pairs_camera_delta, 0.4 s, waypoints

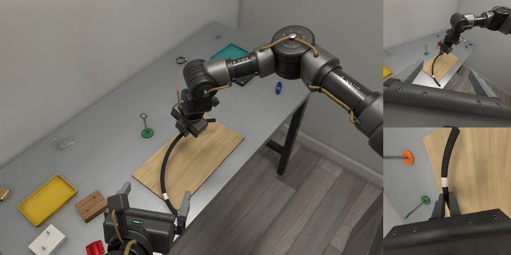R -23 12 1063, -17 41 89, 72 68 -17, 11. L -69 128 624, 18 -44 88, 98 12 -14, 110. Camera 1688, -4 -65 -76

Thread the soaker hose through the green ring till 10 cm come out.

R: position x=-27 y=+15 z=-16 rotation rx=+1.9 ry=-11.9 rz=-14.0 grip=-11 | L: position x=+0 y=+0 z=+0
